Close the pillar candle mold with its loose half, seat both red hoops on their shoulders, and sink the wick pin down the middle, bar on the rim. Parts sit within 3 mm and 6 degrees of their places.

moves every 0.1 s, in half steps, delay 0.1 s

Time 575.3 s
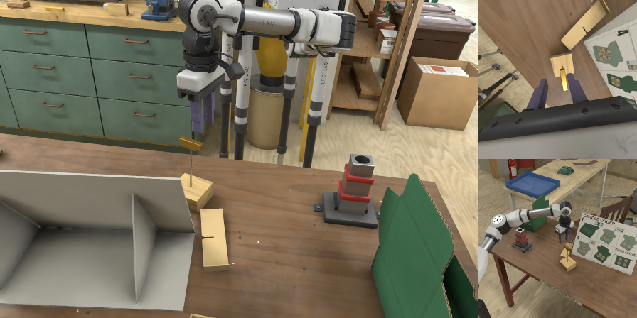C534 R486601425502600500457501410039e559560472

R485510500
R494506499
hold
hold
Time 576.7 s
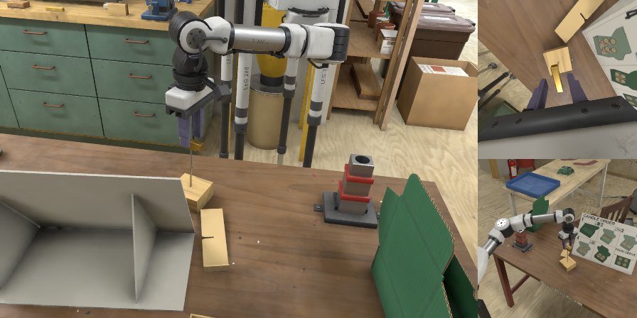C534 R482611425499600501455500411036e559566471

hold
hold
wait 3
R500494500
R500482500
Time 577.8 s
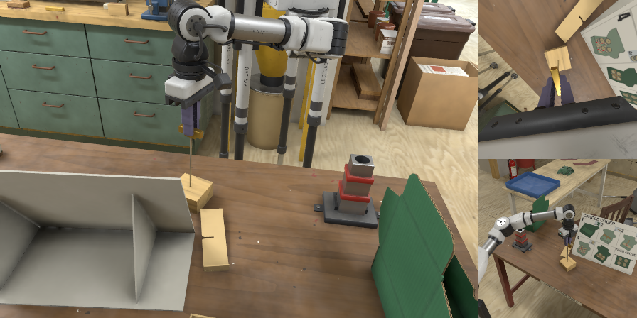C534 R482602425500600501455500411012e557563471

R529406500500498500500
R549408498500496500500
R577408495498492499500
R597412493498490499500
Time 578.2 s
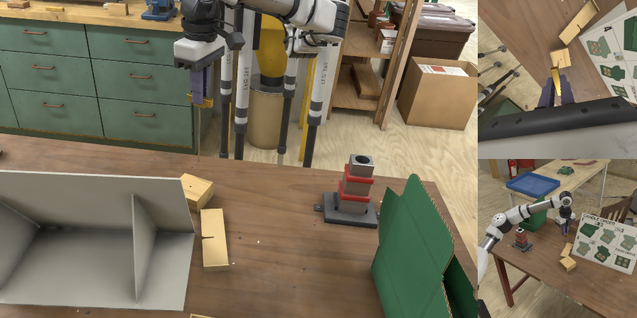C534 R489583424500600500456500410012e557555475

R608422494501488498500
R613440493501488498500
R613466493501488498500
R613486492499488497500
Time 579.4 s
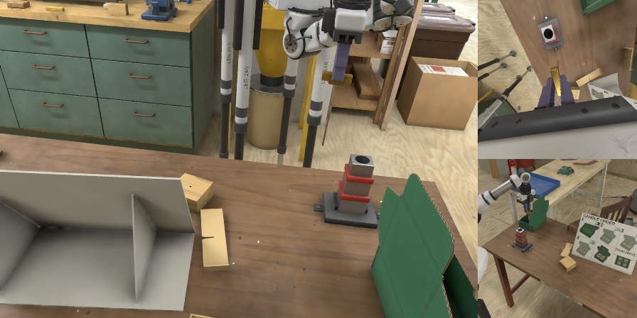C534 R556569419502600500480500402012e598547488

R593510493500490500500
R573512493500492500500
R546512496
R522510499
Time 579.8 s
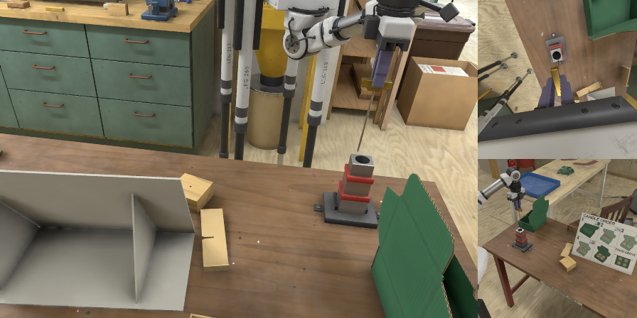C534 R574571418502600500486500401012e606548493

R506508501
R502504501
R500502500498498499500
hold
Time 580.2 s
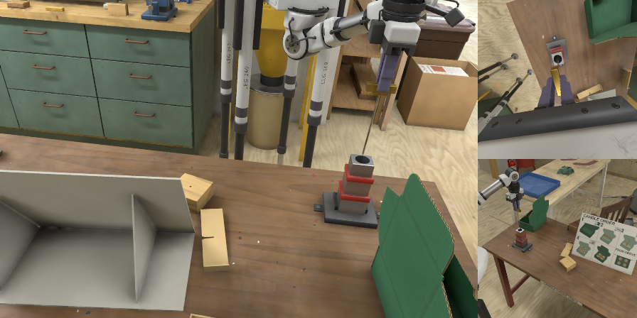C534 R576572418502600500486500401012e608549493

R500498500500500500500
hold
hold
hold
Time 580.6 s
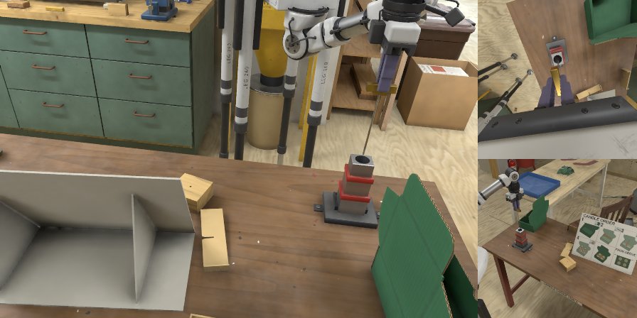C534 R576572418503600500486500401012e608549494

R500508500
R502522501503500499500
R503548499
R503570499503500499500
R503584499
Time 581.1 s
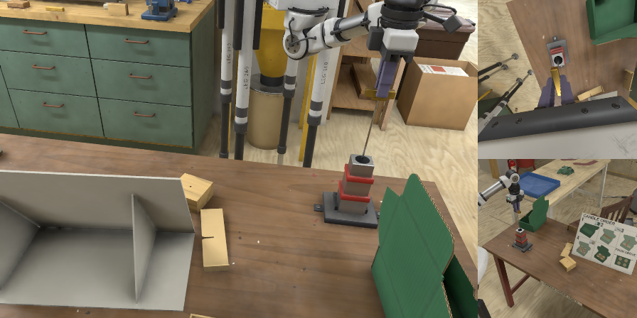C534 R576577418503600501486501401012e610551493

R500586500e529546500
R500586500e529548500
R500586500
R500576500
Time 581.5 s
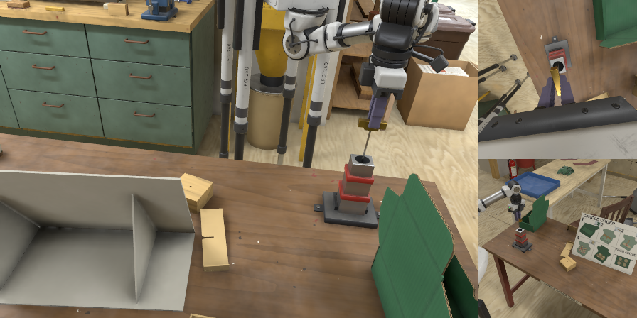C534 R576594418503600501486502401012e615560493

R500564500500498500500
R500544500
R500530500
R500522500
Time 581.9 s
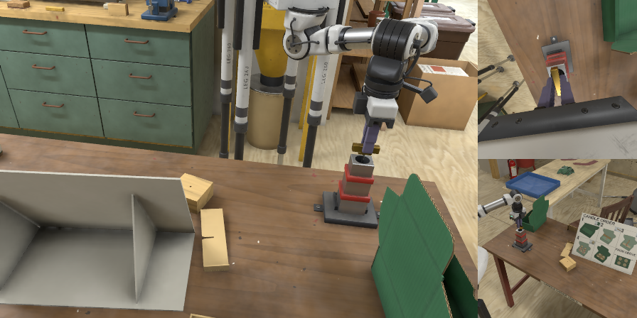C534 R576608418503600501487502401012e619566494

R500520500
R500516500
R502510501
hold
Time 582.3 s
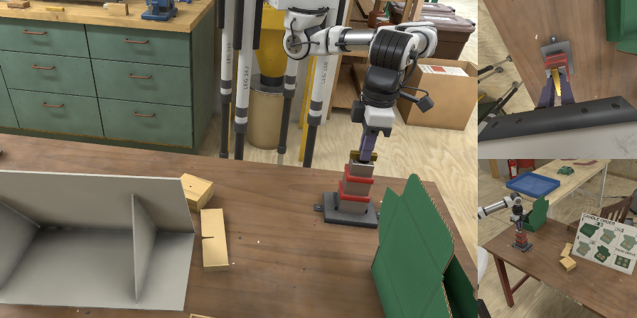C534 R576612418503600501486502401012e620568494

hold
R500502500501500498519
hold
hold
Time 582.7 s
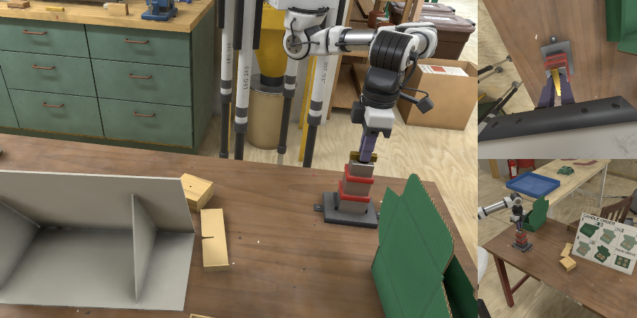C534 R576612418503600501487502401012e620568494

hold
hold
hold
R500500500
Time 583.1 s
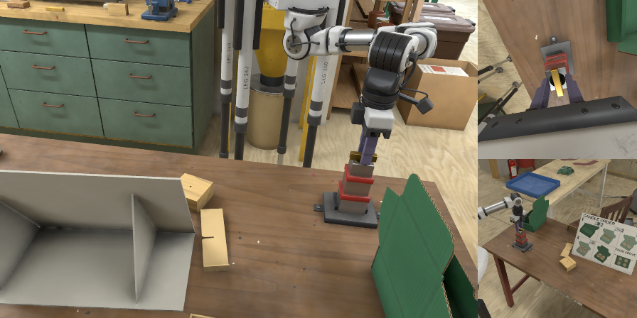C534 R576612418504600501487502401031e620568494

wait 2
R500490500
R500474500
R500450500
R500434500
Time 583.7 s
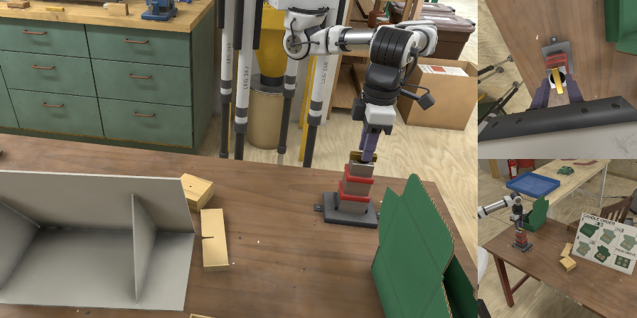C534 R576609418504600501487502401031e619567494

R500440500
R497460501
R500484500
R500496500
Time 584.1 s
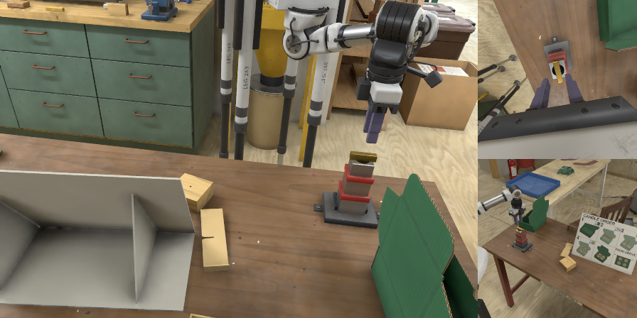C534 R576599418504600501487502401031e617562494

hold
hold
R500486500
R500472500
R500462500
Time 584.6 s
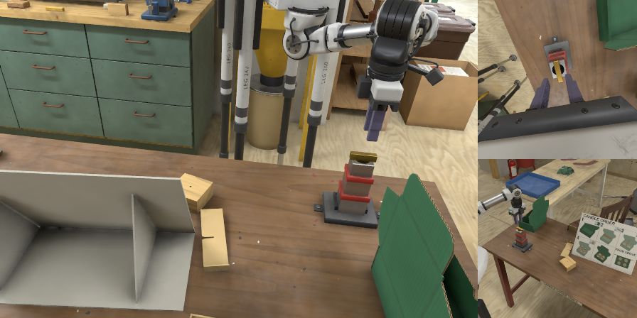C534 R576597418504600502487502401031e616561494

R500464500
R500476500
hold
R500500500500502500500
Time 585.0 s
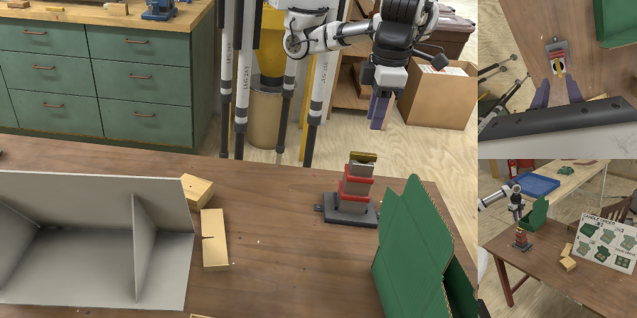C534 R576591418504600502487502401031e614558494

hold
hold
B500499500
B501495499
B502490497
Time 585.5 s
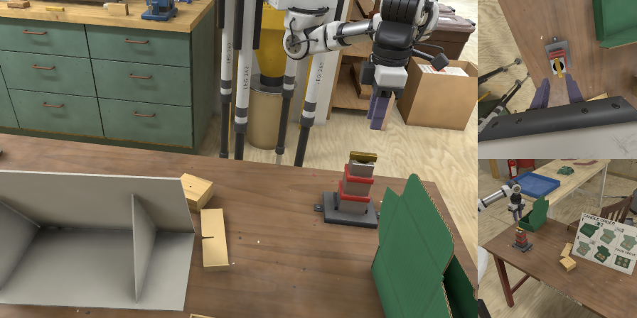C534 R576591418504600501486502401031e614558494

B502484496
B503479495
B504474494
B505469492
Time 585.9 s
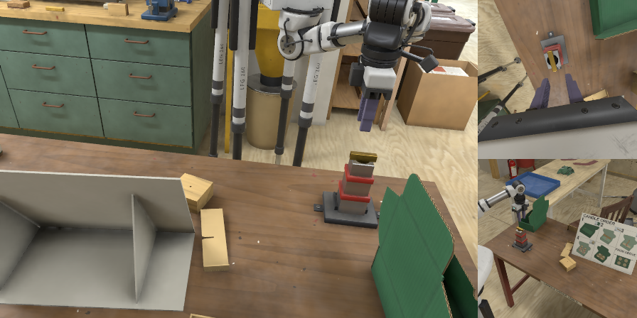C534 R569591415504600501485502401031e608558491

B505465491
B505462491
B506459491
B506457490
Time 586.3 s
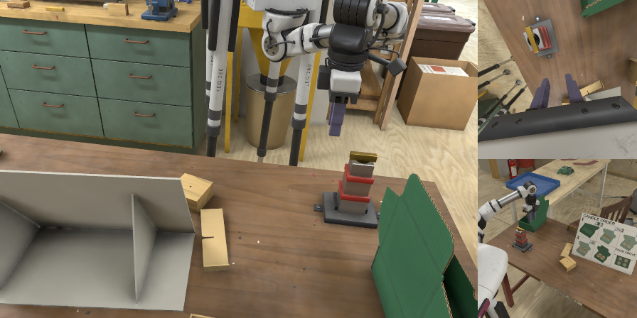C534 R552591409504600501483502402031e592558484

R498500499 B507455489
B507454488
B507454488
B506454489
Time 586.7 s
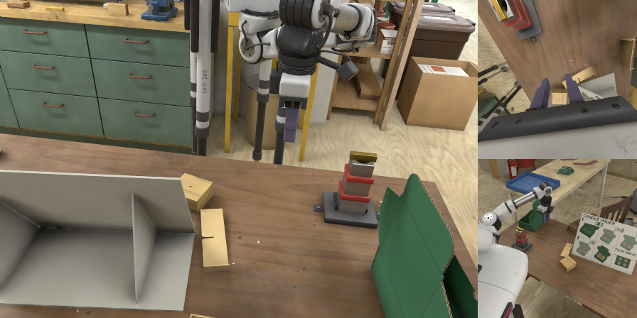C534 R529591402504600501480502402031e572558475

B506455490
B506457490
B506460490
B506463490
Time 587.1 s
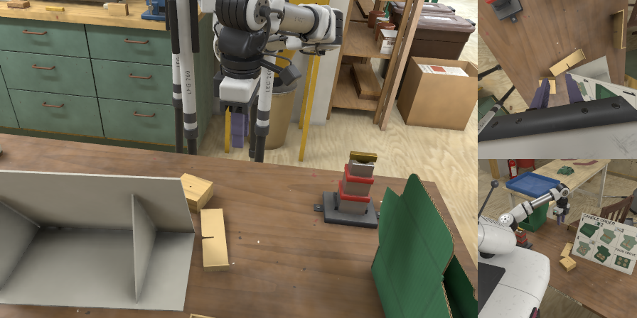C534 R505591396504600501477502403031e550558467

B505467492
B504471493
B503475494
B503480495
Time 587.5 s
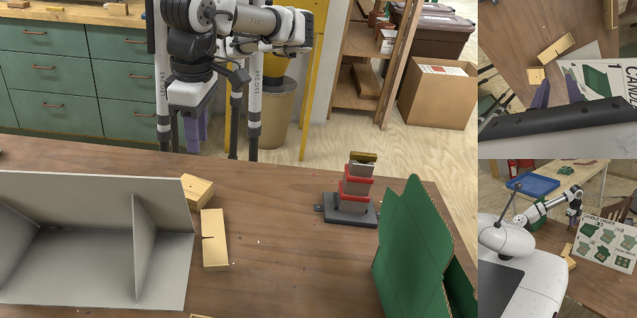C534 R487591391504600501474502403031e534558462

B502485496
B502491498
hold
hold
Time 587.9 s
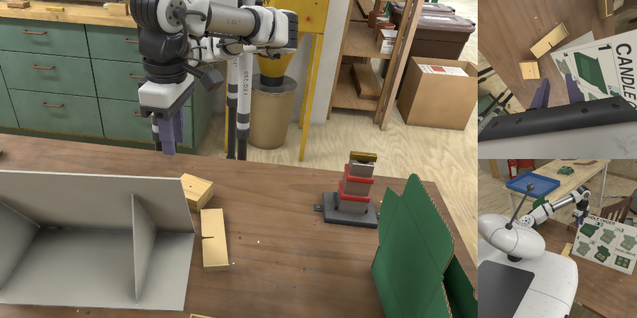C534 R478591389504600501473502404031e526558459

hold
hold
hold
R500490500
